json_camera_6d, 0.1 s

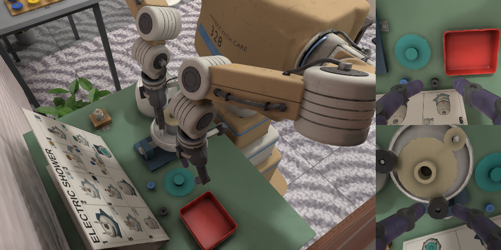R -83 -20 849, 0 60 80, 26 77 -58, 30, tips 0 -23 146, 0 23 147. L 9 113 719, 0 60 80, 55 67 -50, 34, tips 0 26 146, 0 -25 146. Base. Camera 831, 0 -60 -80
{"right": {"position": [-0.083, -0.020, 0.849], "rotation": [0.964, -0.212, 0.158, 0.265, 0.774, -0.576], "gripper": 0.030, "thumb": [0.000, -0.023, 0.146], "index": [0.000, 0.023, 0.147]}, "left": {"position": [0.009, 0.113, 0.719], "rotation": [0.832, -0.447, 0.329, 0.555, 0.668, -0.496], "gripper": 0.034, "thumb": [0.000, 0.026, 0.146], "index": [0.000, -0.025, 0.146]}, "base": [0.000, 0.000, 0.000]}

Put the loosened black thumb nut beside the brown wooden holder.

{"right": {"position": [-0.083, -0.018, 0.852], "rotation": [0.991, 0.106, -0.079, -0.132, 0.797, -0.590], "gripper": 0.029, "thumb": [0.000, -0.023, 0.146], "index": [0.000, 0.022, 0.146]}, "left": {"position": [0.009, 0.114, 0.719], "rotation": [0.832, -0.447, 0.329, 0.555, 0.668, -0.496], "gripper": 0.035, "thumb": [0.000, 0.026, 0.146], "index": [0.000, -0.025, 0.146]}, "base": [0.000, 0.000, 0.000]}
